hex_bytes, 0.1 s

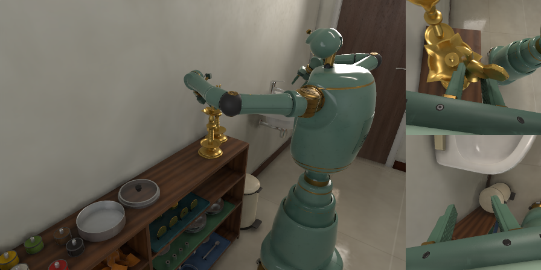R 640 545 1826, -38 86 33, 86 46 -22, 56. L 64 515 1339, 47 76 44, 68 0 -73, 25. Base. Camera 1621, 1 45 89, 100 -2 0

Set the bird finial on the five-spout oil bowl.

8008008008008008007D681E7BE820800800800DCB800800800
